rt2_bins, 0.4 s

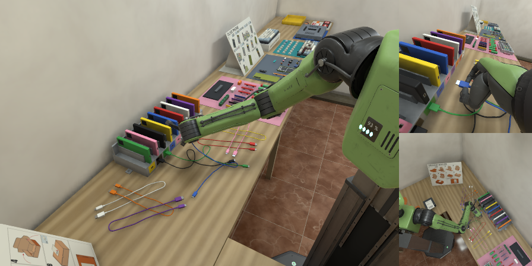R 334 -575 81, 25 -33 -91, -75 -66 3, 4, tips 18 34 106, 18 59 107, 7 45 62, -10 43 55. Base. Camera 539 225 789, -25 -74 -63, -94 33 -2

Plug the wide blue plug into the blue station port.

0 127 128 128 128 128 128 255 128 128 128 128 128 128 128 128 128 128 128 128 128 128 128
